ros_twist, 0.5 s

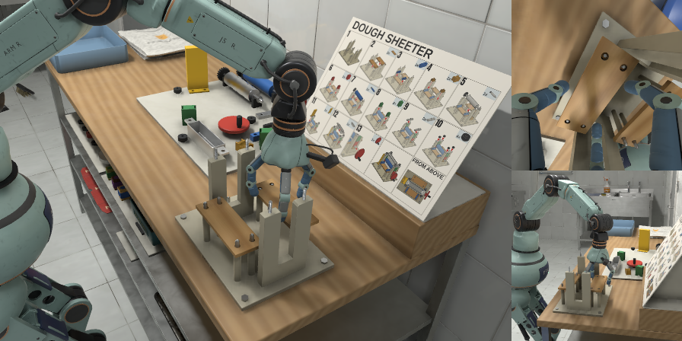R 452 -398 104, -9 -2 -100, -100 2 9, 91, tips 0 -54 147, 46 27 146, -46 27 147. Base. Camera 13 -978 660, 46 69 -56, 84 -54 2

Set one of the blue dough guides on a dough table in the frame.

twist: {linear: {x: 0.076, y: 0.023, z: 0.072}, angular: {x: 0.12, y: 0.03, z: 0.32}}
gripper: {position: 0.081}
thumb: {thumb_x: 0.000, thumb_y: 0.010, thumb_z: 0.000}
index: {index_x: -0.009, index_y: -0.006, index_z: 0.000}
middle: {middle_x: 0.009, middle_y: -0.005, middle_z: 0.000}
cmd_vel: {linear: {x: 0.000, y: 0.000}, angular: {z: 0.000}}
